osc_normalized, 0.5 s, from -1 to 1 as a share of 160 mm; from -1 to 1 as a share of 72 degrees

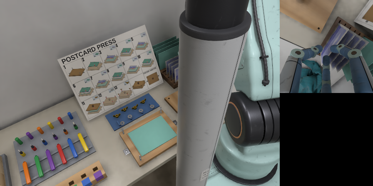R 454 -161 926, -1 1 -100, 99 11 -1, 21, tips 0 -19 147, 16 9 147, -16 9 147. Base. Camera -150 318 1559, 63 -22 -75, -42 -90 -8

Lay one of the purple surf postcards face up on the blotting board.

[0.153, -0.013, -0.077, -0.003, -0.007, 0.000, 0.70, 0.000, 0.000, 0.000, 0.000, 0.000, 0.000, 0.000, 0.000, 0.000, 0.000, 0.000, 0.000]
